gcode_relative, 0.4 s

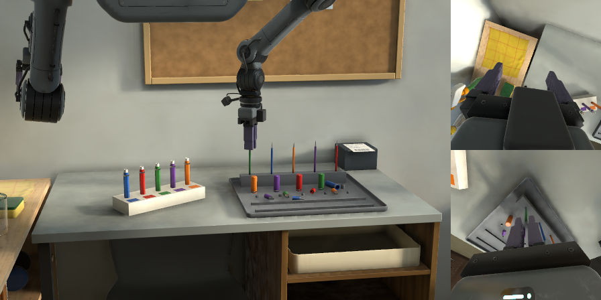R 469 -260 136, 0 0 -100, 87 -50 0, 14. L 466 368 326, 40 19 -90, 17 -98 -13, 94. Base. Camera -1459 81 579, 96 -13 -23, -14 -99 0

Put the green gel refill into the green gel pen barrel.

T1 G91 G1 X0.1 Y0.0 Z-10.4
